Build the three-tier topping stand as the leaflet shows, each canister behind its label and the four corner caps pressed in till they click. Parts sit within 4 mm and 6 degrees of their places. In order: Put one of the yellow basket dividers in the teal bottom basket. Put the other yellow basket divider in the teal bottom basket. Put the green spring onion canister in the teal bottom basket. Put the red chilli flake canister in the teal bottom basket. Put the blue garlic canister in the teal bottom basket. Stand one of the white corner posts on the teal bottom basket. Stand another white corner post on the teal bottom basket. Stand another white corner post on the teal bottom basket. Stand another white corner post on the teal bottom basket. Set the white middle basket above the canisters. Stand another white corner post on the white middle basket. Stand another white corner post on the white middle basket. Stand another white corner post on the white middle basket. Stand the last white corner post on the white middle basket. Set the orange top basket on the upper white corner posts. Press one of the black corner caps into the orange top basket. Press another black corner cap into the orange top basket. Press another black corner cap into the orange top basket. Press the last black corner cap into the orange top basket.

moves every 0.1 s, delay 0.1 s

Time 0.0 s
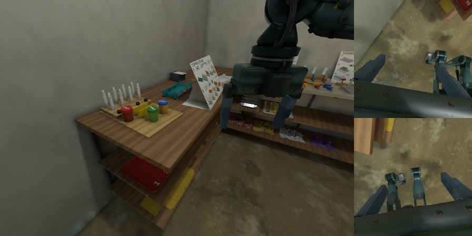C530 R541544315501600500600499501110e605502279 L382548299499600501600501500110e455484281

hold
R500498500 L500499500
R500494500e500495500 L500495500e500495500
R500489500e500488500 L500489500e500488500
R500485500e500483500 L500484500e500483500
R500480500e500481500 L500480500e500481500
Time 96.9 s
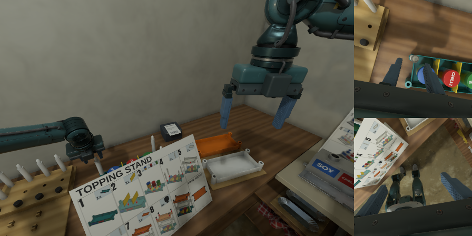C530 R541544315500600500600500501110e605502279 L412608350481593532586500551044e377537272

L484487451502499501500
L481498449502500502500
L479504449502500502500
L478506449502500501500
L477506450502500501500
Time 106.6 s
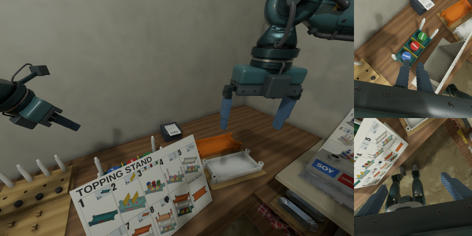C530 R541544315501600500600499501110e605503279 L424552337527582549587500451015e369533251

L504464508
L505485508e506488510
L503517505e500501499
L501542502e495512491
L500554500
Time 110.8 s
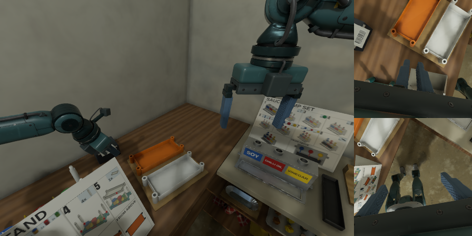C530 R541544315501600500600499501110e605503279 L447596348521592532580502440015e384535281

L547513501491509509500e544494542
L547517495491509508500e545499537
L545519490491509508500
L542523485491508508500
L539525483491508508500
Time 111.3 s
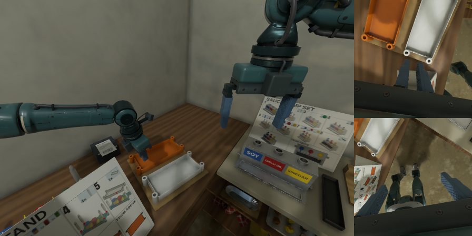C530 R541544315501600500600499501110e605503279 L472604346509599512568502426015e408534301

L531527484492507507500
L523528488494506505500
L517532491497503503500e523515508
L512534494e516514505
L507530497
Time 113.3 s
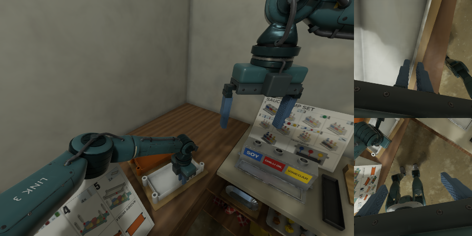C530 R541544315501600500600499501110e605503279 L506644350500600500560500420015e450559308

L500511500
hold
hold
L500499501500500500485
hold
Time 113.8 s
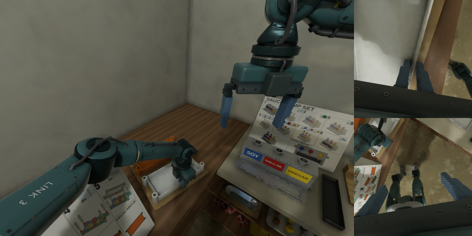C530 R541544315501600500600499501110e605503279 L506648350500600500560500420015e452562307

L500500500
hold
L499498500
L499488500
L497475502
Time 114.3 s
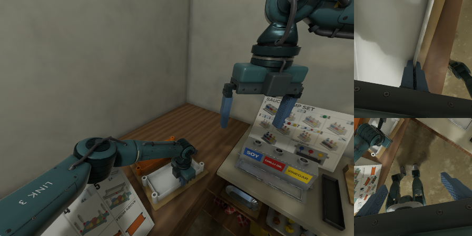C530 R541544315501600500600499501110e605503279 L506646349500600500560500420003e451561307

L488465507
L477460512500499500500
L466464517e472476504
L459471520500499500500e472480502
L455475521500498501500
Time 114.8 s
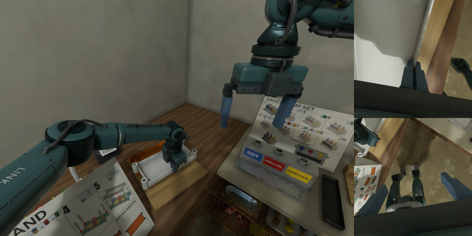C530 R541544315500600500600500501110e605503279 L492627356500600500561500421003e438549309

L455475520
L454476516500499500500
L452477512500498500500
Re500500500 L450478505e466485491
L450479500500498501500e465483489
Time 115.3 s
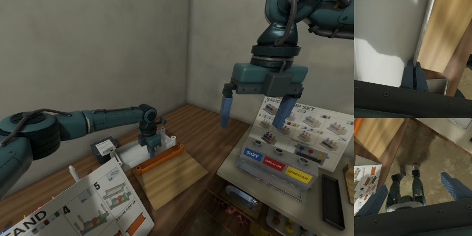C530 R541544315500600500600500501110e605503279 L466615364501600500564499423003e420543306

L450480493500498501500e461487485
L451482487500498500500e458487480
L452484481
L454486475500498500500
L456488470
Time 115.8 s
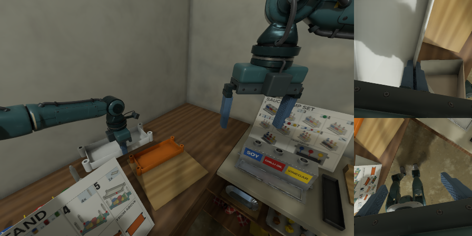C530 R541544315500600500600500501110e605503279 L439606355501600500566500425003e397536294

L458491467500498501500
L460492465
L463493465499499501500e469497463
L472494471499499500500e477497469
L481496480500499500500
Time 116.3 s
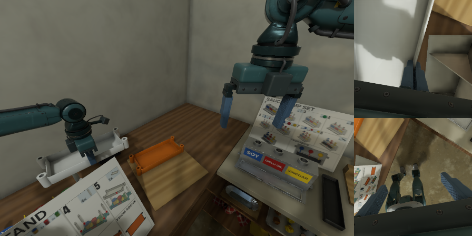C530 R541544315500600500600500501110e605503279 L419601337501600500568500427003e379535275

L490498490
hold
hold
hold
B499501501
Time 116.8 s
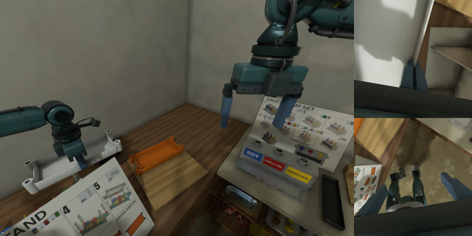C530 R541544315501600500600499501110e605503279 L416601335500600500568500427003e377535271

B495504504
B488511509
B480518516
B474524522
B469529526
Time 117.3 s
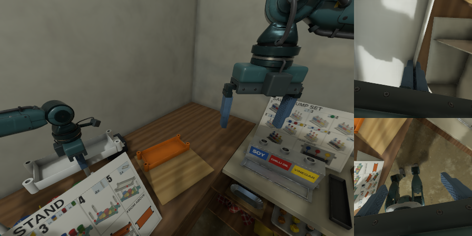C530 R541544315500600499600500501110e605503278 L416601335500600500568500427003e377535271

B466531527
B465531528
B467529526
B472525523
B479519518
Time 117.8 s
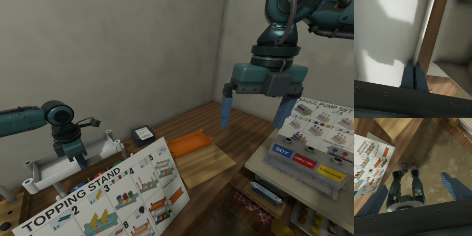C530 R541544315501600500600499501110e606503279 L417601335501600500568500427003e377535272

L502500501500500501500 B486513512
B494506505
L501499501
hold
hold
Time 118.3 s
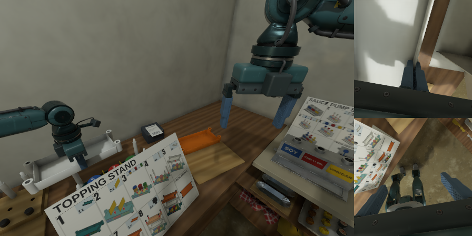C530 R541544315501600500600499501110e605503279 L416601335500600500568500427003e377535271

hold
hold
hold
hold
L510502505
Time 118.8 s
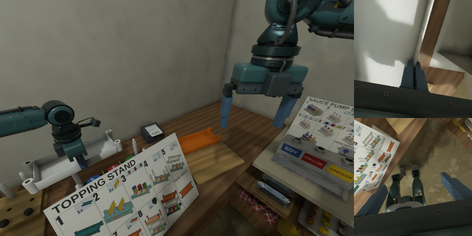C530 R541544315501600500600499501110e605503279 L416601335500600500568500427003e377535271

L521504510
L529506514
L533507515
L534506516501499500500
L531506515
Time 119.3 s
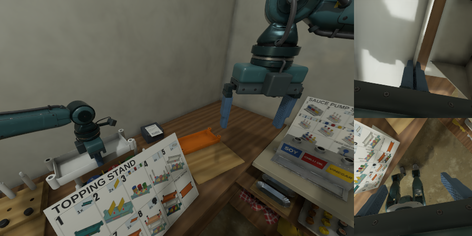C530 R541544315501600500600499501110e605503279 L432605342500600500569500428003e386536284

L523507511e517499517
L514509506
L506509503
L501511500
L499512500
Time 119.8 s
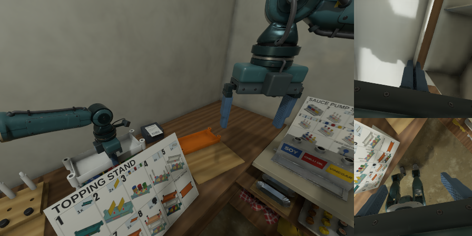C530 R541544315501600500600499501110e605503279 L439610345500600500569500428003e391537289

L500511500
L500506500
hold
hold
hold
L500504500
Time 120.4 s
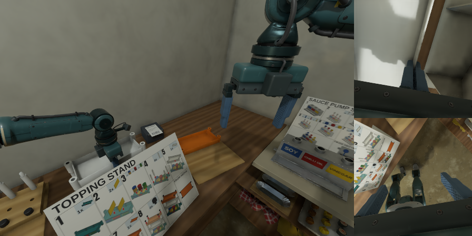C530 R541544315501600500600499501110e605503279 L439613345500600500569500428003e392539290

L500508500500500500512
L500506500
hold
hold
L500498500500500500507
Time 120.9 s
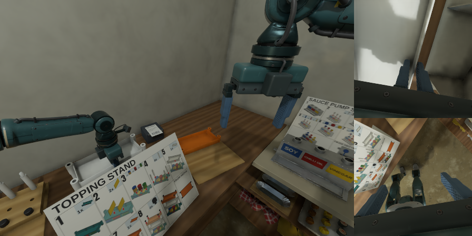C530 R541544315501600500600499501110e605503279 L438615345500600500569500428015e392540290

L500489500
L499478500500500500522
L493472499501497500500
L485470499502493500500e489486488
L475476498503488500500e484488482
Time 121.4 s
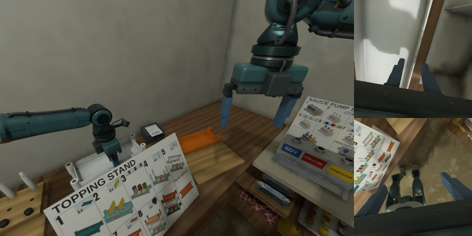C530 R541544315500600500600500501110e605502279 L436605345500600501571501430043e389535287

L467483497504484500500e481493478
L463487497504483500500
L462488498505483500500
L463490498505483500500
L463492497505482500500
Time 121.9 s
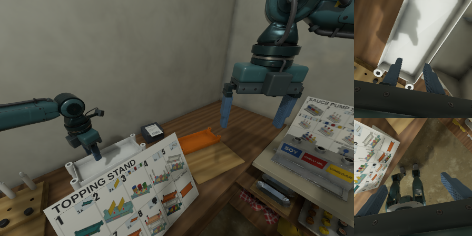C530 R541544315500600500600500501110e605503279 L418596344499600510589505454044e378534274

L462494497505482500500
L463496497505483500500
L463498498505483500500
L462500498505482500500e491503481
L462503497505482500500e492501481
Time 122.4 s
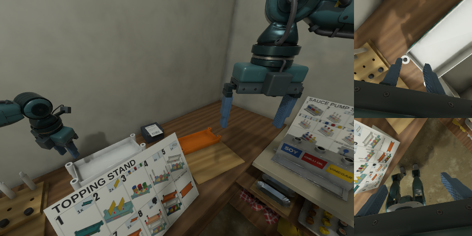C530 R541544315500600500600500501110e605503279 L399594342495598517598508484044e373536264

L462505497505483500500e492504480
L462507497505483500500
L461509496505482500500
L462510497505482500500
L462512497505483500500
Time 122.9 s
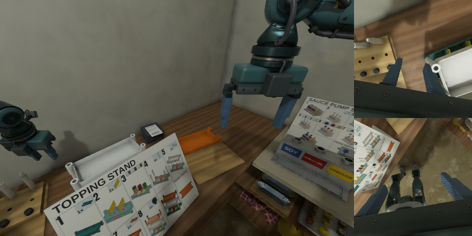C530 R541544315501600500600499501110e605503279 L376598340488596524597507521044e369539252

L462515497505483500500
L462517496505483500500
L462519496505483500500
L463521496505483500500
L469519498505485500500
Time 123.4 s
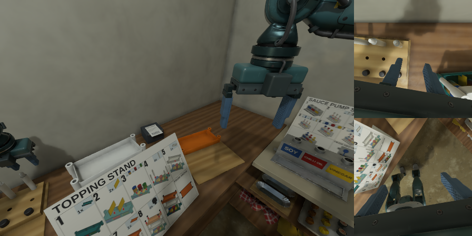C530 R541544315500600500600500501110e605503279 L357606338481594527587503549044e368542249

L475517500504487500500
L483518502
L489518503501498500500
L494511502
hold
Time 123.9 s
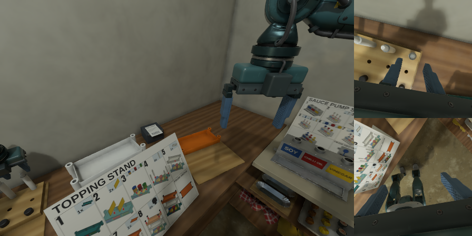C530 R541544315501600500600499501110e605503279 L344617338476593529576500565044e368544251

hold
hold
hold
L499508502
L498516504499500500488e503500511
L496522505e504501515
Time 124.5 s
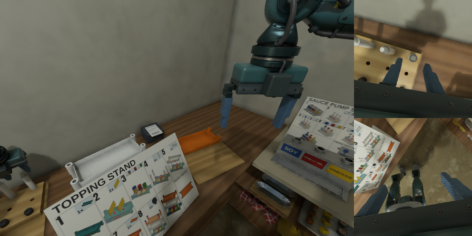C530 R541544315501600500600499501110e605502279 L344619339476593529576500565044e369544254

L495523507e506504515
L494524507e506508518
L494523507e507508517
L494520506e507506514
L496515504e505507510
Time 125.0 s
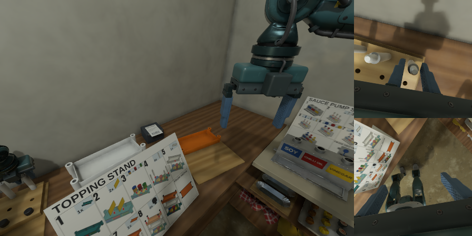C530 R541544315501600500600499501110e605503279 L341632343476593528576500565032e372547263

L498508502e503503506
Le501501502
hold
L500500499500500500468
hold
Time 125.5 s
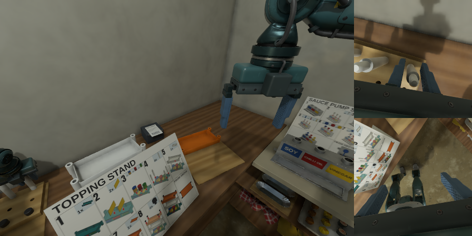C530 R541544315501600500600499501110e605503279 L340635343476593528576500565032e373549264

hold
hold
hold
hold
hold
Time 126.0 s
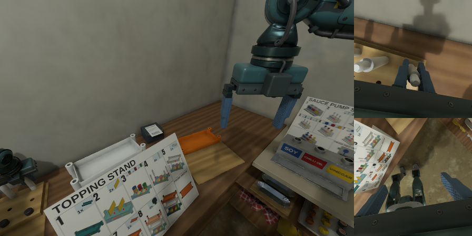C530 R541544315501600500600499501110e605503279 L340635343476593528576500565018e373549264

hold
L500498500
L500489500
L501477501
L507466504
L516460507
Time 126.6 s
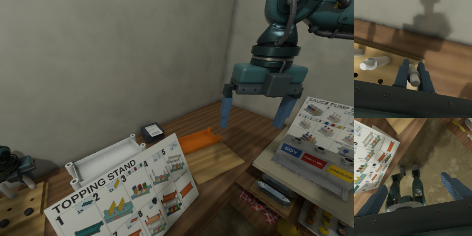C530 R541544315501600500600499501110e605503279 L341628344476593528576500565018e371546261

L528466513500502500500
L539475518500505500500
L545482520500505500500e506490512
L545484521500505500500
L545485520500505500500
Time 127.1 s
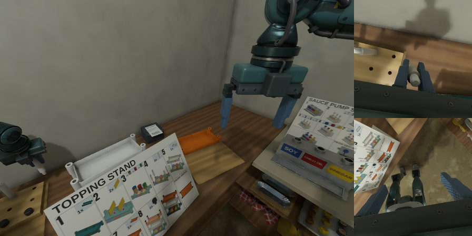C530 R541544315501600500600499501110e605503279 L359613352477593530580500560018e373540265

L545485520500504500500
L545485520500504500500
L546485520500504500500
L546484521500505500500e516491523
L545484521500505500500e519488525
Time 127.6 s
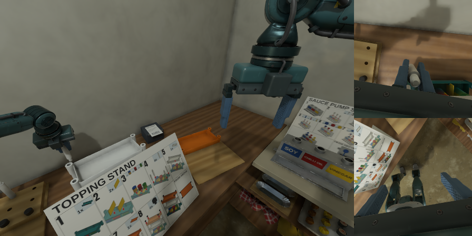C530 R541544315501600500600499501110e605503279 L384604364480593532585500553018e380537276

L545485520500504500500
L545485520500504500500
L545485520500505500500
L545485520500505500500
L545484520500504500500
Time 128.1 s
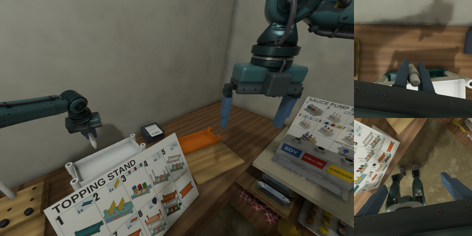C530 R541544315501600500600499501110e605503279 L409596375483593533589501545018e392533289

L545484520500504500500e531491522
L546485520500505500500
L545485521501505500500
L543488520501504500500
L539491517500504500500
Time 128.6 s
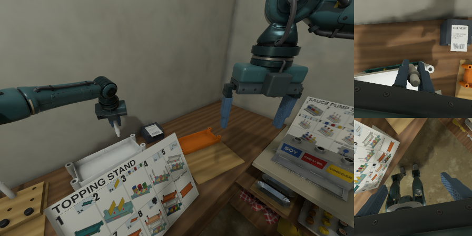C530 R541544315501600500600499501110e605503279 L434588386486593534593500538018e410530301

L526503511
L512513505
L503511502
hold
hold
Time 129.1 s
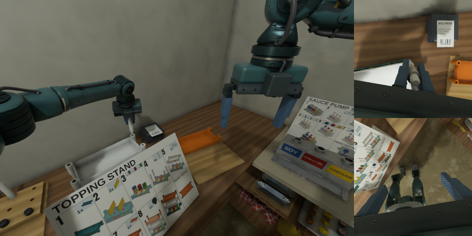C530 R541544315501600500600499501110e605503279 L444590391486593535594501535018e417533305

hold
L499502499500500499500
L499504499
L500507499
L501508499e502500502
